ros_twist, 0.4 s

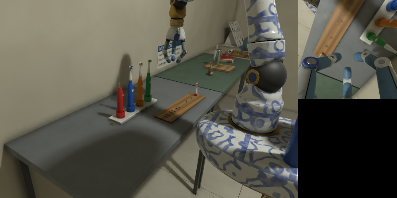R 454 -189 1024, 0 0 -100, 100 -4 0, 29, tips 0 -22 146, 20 11 146, -19 11 146. Base. Camera 41 739 1274, 46 -79 -41, -86 -51 4

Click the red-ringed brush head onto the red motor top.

twist: {linear: {x: -0.087, y: -0.173, z: -0.119}, angular: {x: 0.01, y: 0.01, z: -0.05}}
gripper: {position: 0.029}
thumb: {thumb_x: 0.000, thumb_y: 0.000, thumb_z: 0.000}
index: {index_x: 0.000, index_y: 0.000, index_z: 0.000}
middle: {middle_x: 0.000, middle_y: 0.000, middle_z: 0.000}
cmd_vel: {linear: {x: 0.000, y: 0.000}, angular: {z: 0.000}}
